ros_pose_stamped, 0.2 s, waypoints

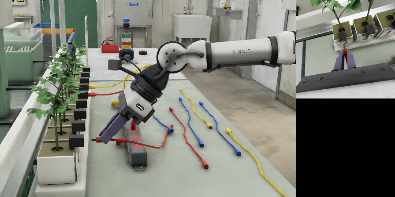R 980 87 123, 62 -15 -77, -24 -97 0, 11. Base. Camera 1168 811 432, -35 -89 -29, -93 36 2
pose: {position: {x: 0.9803, y: 0.0871, z: 0.1225}, orientation: {x: 0.933, y: -0.113, z: 0.338, w: 0.040}}
gripper: {position: 0.0107}
base: {forward: 0.0000, left: 0.0000, turn_left: 0.000}

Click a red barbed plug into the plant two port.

pose: {position: {x: 0.9816, y: 0.0870, z: 0.1221}, orientation: {x: 0.934, y: -0.112, z: 0.337, w: 0.039}}
gripper: {position: 0.0004}
base: {forward: -0.0001, left: 0.0000, turn_left: 0.000}
